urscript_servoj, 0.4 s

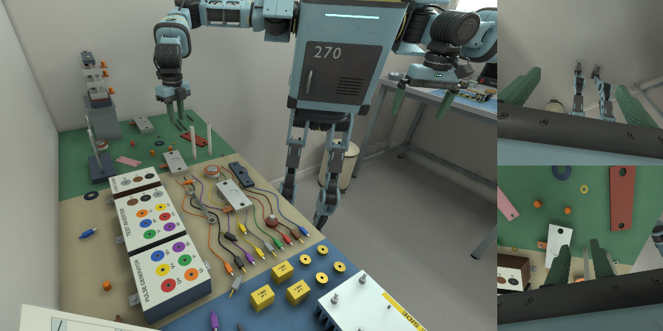R joints 47 93 -55 103 88 -72 128, 325 -557 142, 0 0 -100, -89 45 0, 30. L joints 95 44 -78 117 -90 99 -107, 393 180 268, 0 0 -100, 0 -100 0, 110. Torso joints 505. Base. Camera 1130 -193 529, -82 -10 -56, -15 99 4
servoj([0.8190, 1.6152, -0.9612, 1.7963, 1.5324, -1.2482, 2.2367]) # right
rq_move(186) # right
servoj([1.6565, 0.7639, -1.3625, 2.0444, -1.5712, 1.7274, -1.8679]) # left
rq_move(0) # left
set_torso([0.505])
set_base([0.000, 0.000, 0.0000])

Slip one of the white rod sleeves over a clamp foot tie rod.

servoj([0.8350, 1.5794, -0.9126, 2.0185, 1.4600, -1.3346, 2.2395]) # right
